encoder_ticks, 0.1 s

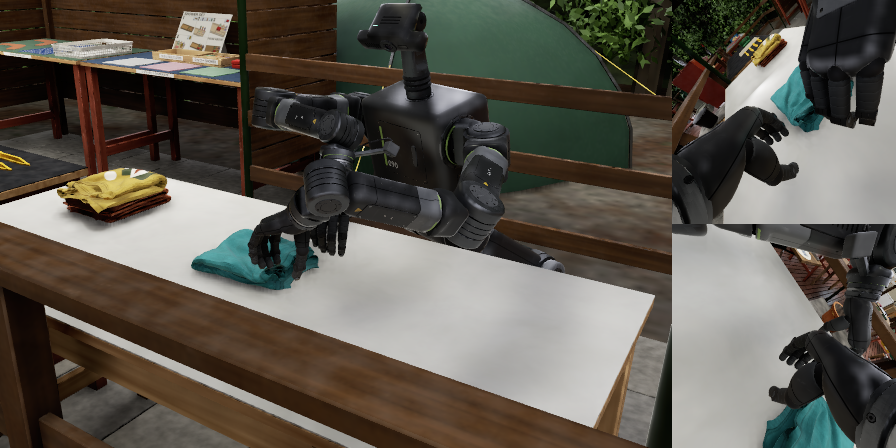R joints 115 -8 -89 80 74 -66 46, 491 229 87, 1 -3 -100, 68 74 -1, 45, tips 15 17 125, 21 76 125, 4 77 125, -13 77 121, -28 79 109. L joints 94 40 -55 59 107 -91 -61, 629 249 83, 0 -11 -99, -15 98 -11, 44, tips 15 -17 124, 22 -77 125, 4 -76 126, -13 -77 122, -28 -80 109. Torso joints 130. Base. Camera 1222 1198 600, -56 -75 -36, -80 59 1
3361,1954,1039,2955,2894,1302,2567,45,15,17,125,21,76,125,4,77,125,-13,77,121,-28,79,109,3117,2501,1422,2721,3270,1012,1356,44,15,-17,124,22,-77,125,4,-76,126,-13,-77,122,-28,-80,109,130,0,0,2048

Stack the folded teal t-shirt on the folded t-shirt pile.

3372,1967,1028,2996,2859,1272,2679,45,15,17,125,21,76,125,4,77,125,-13,77,121,-28,79,109,3126,2483,1417,2711,3264,997,1339,45,15,-17,124,22,-77,125,4,-77,125,-13,-78,122,-28,-80,109,130,0,0,2048
